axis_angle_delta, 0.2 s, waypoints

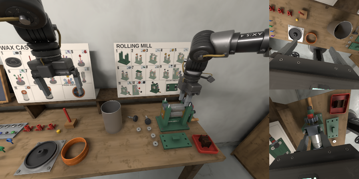R 534 -307 171, 0 0 -100, -100 -1 0, 41. L 486 227 293, 0 0 -100, 0 -100 0, 110. Base. Camera 140 -9 497, 85 -8 -52, -10 -100 0

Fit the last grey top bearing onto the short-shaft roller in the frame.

right position: 0.0 0.1 -0.1; rotation: 0.21 0.61 -0.77 0.4; gripper: 0.1
left position: 0.0 0.0 0.0
base: 0.0 0.0 0.1
